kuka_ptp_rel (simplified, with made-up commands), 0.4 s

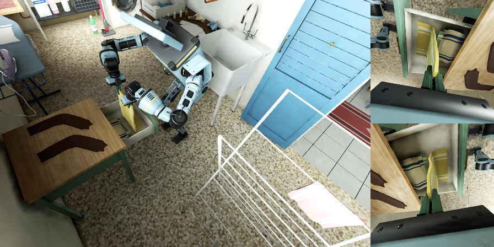R joints 111 27 -71 106 82 -90 -15, 502 -43 866, 8 25 -96, -100 -1 -9, 3. L joints 105 36 -64 111 81 -90 -19, 500 97 860, 9 -30 -95, 100 2 9, 3. Torso joints 310. Base. Camera 783 899 1806, -43 -41 -81, -78 62 10

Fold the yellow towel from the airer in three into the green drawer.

R: PTP_REL {A1 -0.42, A2 -0.14, A3 -0.19, A4 -1.19, A5 -0.35, A6 0.46, A7 -1.09}
R: GRIP(0.2)
L: PTP_REL {A1 -0.31, A2 -0.38, A3 -0.21, A4 -1.63, A5 -0.06, A6 0.31, A7 -1.25}
L: GRIP(0.0)
